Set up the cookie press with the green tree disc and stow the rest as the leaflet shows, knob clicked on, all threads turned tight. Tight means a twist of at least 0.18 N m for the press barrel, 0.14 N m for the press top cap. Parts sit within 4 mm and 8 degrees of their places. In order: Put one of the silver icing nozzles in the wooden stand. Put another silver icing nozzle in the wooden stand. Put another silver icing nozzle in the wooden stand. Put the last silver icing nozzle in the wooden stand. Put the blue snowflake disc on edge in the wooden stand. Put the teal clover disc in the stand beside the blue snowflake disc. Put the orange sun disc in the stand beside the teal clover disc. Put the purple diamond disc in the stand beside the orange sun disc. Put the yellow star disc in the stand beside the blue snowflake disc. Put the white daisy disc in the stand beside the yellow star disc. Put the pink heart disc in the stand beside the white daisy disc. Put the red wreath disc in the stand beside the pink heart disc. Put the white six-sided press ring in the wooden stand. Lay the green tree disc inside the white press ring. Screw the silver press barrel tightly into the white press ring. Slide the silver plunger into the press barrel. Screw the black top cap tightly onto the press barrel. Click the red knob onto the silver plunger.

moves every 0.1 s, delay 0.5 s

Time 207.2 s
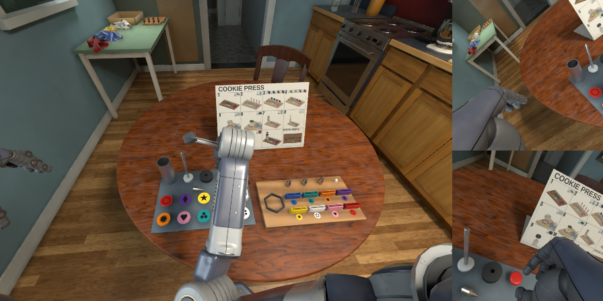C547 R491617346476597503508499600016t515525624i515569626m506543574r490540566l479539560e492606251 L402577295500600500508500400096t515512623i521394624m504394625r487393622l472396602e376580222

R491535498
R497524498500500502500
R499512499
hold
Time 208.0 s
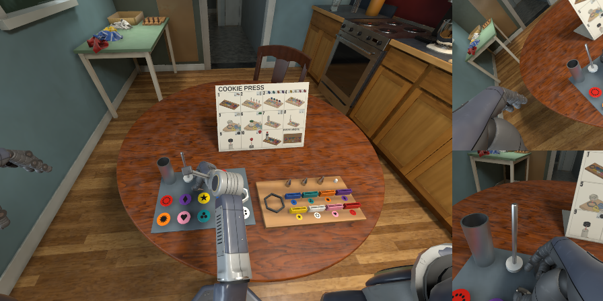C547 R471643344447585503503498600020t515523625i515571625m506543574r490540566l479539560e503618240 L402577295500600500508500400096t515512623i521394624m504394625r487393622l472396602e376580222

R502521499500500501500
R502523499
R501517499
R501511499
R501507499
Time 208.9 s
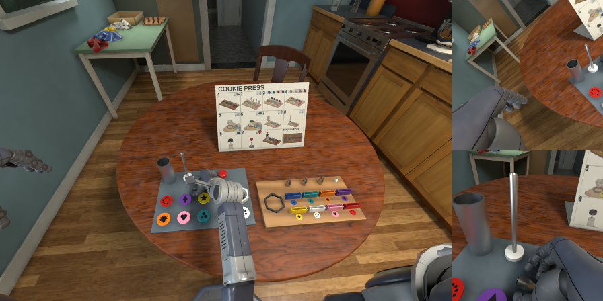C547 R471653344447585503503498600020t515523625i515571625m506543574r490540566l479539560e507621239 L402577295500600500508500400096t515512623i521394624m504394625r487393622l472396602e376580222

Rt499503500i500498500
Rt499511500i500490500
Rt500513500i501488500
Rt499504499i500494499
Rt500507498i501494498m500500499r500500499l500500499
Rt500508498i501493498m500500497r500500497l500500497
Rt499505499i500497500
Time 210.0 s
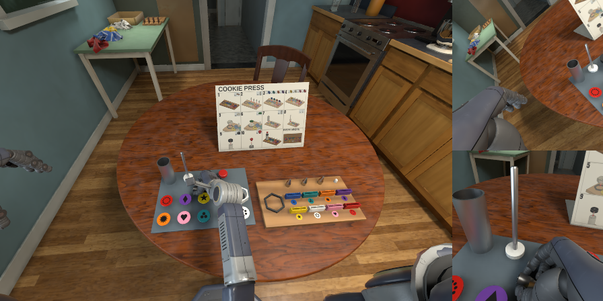C547 R470654343447585503503498600006t516532624i516562625m506543574r490540565l479539559e508621239 L402577295500600500508500400096t515512623i521394624m504394625r487393622l472396602e376580222

R542472502500500494500
R556482503500500492500
R563490504499499490500t500505498i501494498m500500499e507506520
R564493504499499488500t500505499i501495499r500501499l501500499e506504523
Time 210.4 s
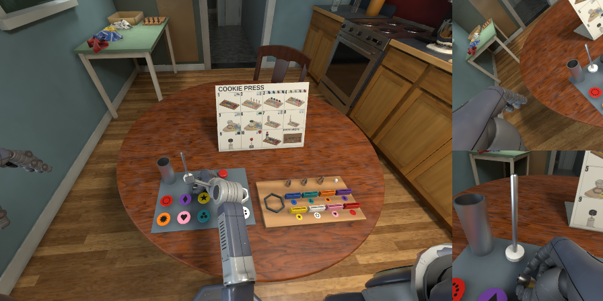C547 R471649343447585503503498600005t515533624i515562625m506544570r490540561l479540556e505620239 L402577295500600500508500400096t515512623i521394624m504394625r487393622l472396602e376580222

R562495503499499487500t500504499i501496499e508504524
R562496503499499486500e510505525
R563496504500499485500e510504526
R563497504500499484500l500500501e511503525
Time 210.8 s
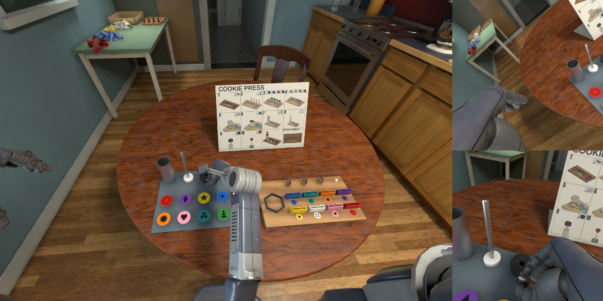C547 R491639345456590503503498600005t516533624i515562626m506544568r490541561l478540555e507621246 L402577295500600500508500400096t515512623i521394624m504394625r487393622l472396602e376580222

R562498503499499483500e513502524
R561498503500499482500e514502521
R560499503500499481500t500505498i500495498e515503518
R559500503500498480500t501506498i501494498m500500499l500500499e516504515
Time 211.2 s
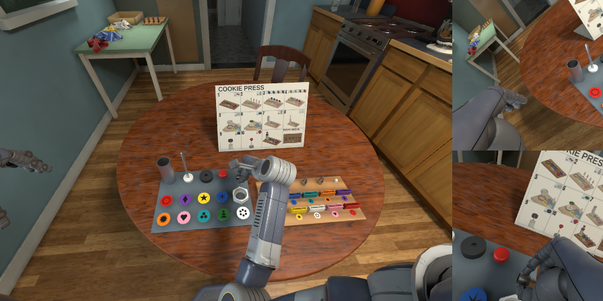C547 R519637346475597502501499600005t515532624i516562626m506544568r490542560l479540554e511623257 L402577295500600500508500400096t515512623i521394624m504394625r487393622l472396602e376580222

R559501503500498478500t501507498i501493498r500500499e517505511
R559501503501499478500t501508498i501492498m500501498r500501498l500500498e517506506
R558502503501499477500m500501497r500501498l500501498e518507502
R557503503501498476500r500501498e518508498
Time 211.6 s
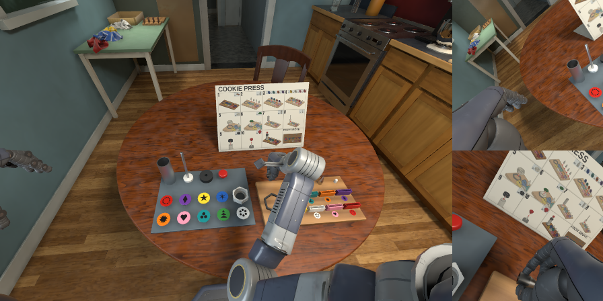C547 R547636348501600501499499600005t515532624i516562626m506544568r490542560l479541555e517624266 L402577295500600500508500400096t515512623i521394624m504394625r487393622l472396602e376580221

R556504503501498475500m500500498r500501498l500501498
R555506503502498475500
R550510502502498477500
R543514502502498480500
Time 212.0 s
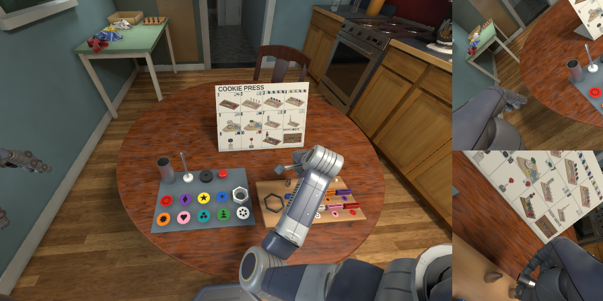C547 R574637349533594501496500600005t516533624i516562625m506544566r490542558l478541553e524626270 L402577295500600500508500400096t515512623i521394624m504394625r487393622l472396602e376580221

R527517502502498486500
R511519500501499494500
R501514499t501507499i501493498m500501499
Rt500504500i500495499m500501500l501500501
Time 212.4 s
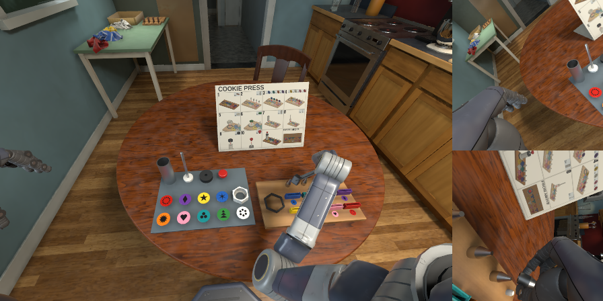C547 R600638351565576503494502600005t516533624i515562625m506545564r490543556l478542551e533630266 L401577295500600500508500400096t515512623i521394624m504394625r487393622l472396602e375580221

R500501500t500503499i500496499m500499502r500499502l501499502
Rm500499503r500499503
Rm500499503r500499503l500499502
Rm500500503
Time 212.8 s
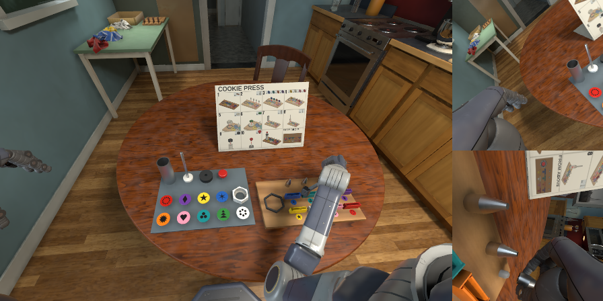C547 R610645352576565505492502600005t516533624i515562625m506545563r490543556l478542551e536632261 L401577295500600500508500400096t515512623i521394624m504394625r487393622l472396602e375580221

hold
R500500499
hold
R500500500
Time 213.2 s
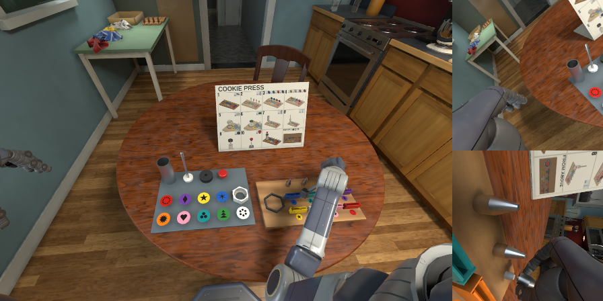C547 R610646352576565505492502600006t516532624i515562625m507544565r490542559l479541553e536632261 L401577295500600500508500400096t515512623i521394624m504394625r487393622l472396602e375580222

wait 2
R501503498499501500500
R500506498
R500508498499501500500e497499499
R501510499
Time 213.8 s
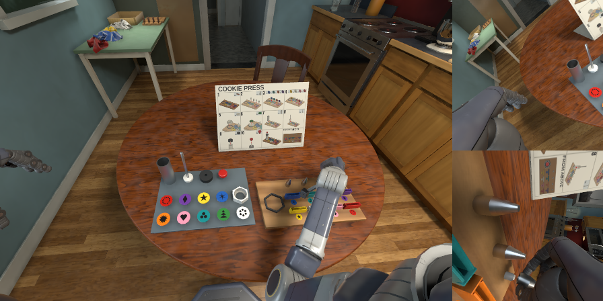C547 R609646352576565505492502600006t516532624i515562625m507544568r490542560l478540554e536632261 L401577295500600500508500400096t515512623i521394624m504394625r487393622l472396602e375580222

R501509500r500499501l501500501
R501506499
R501503499t499502500
hold
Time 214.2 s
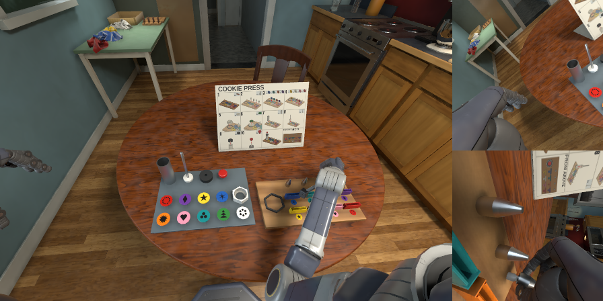C547 R609648352576564504493503600006t516532624i515562625m507544568r490542560l478540554e536632260 L401577295500600500508500400096t515512623i521394624m504394625r487393622l472396602e375580222

Rt500502500
hold
hold
Rt501502500
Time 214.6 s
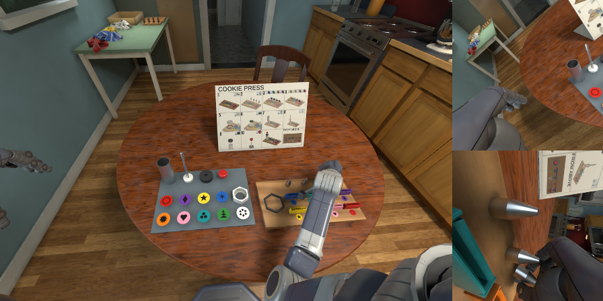C547 R609651352576565503494503600001t516535623i516559625m507544568r490541561l479540555e536632260 L401577295500600500508500400096t515512623i521394624m504394625r487393622l472396602e375580221

Ri500497499
Rt501503499r499500499
Rt501504499i500496499m500500499l500500499
Rt502505499i501495499m500500498r500501498
Rt501502499i500498499
Rt501503499i500497499
Rt501504499i500496499
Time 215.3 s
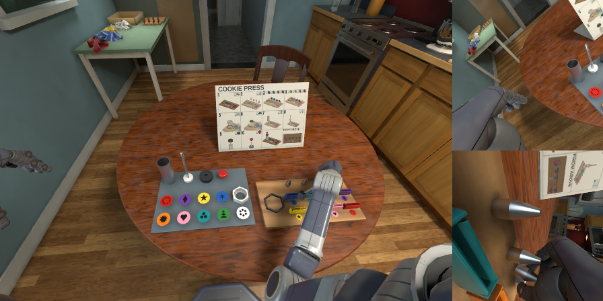C547 R609651352576565503494503600001t515536624i516559625m507544568r490541561l479540555e536632260 L401577295500600500508500400096t515512623i521394624m504394625r487393622l472396602e376580222

Rt501502500i500498500m500500501
Rt501501500i500499500
Rt500501500m500500501
Rt500499500i500501500m500500499
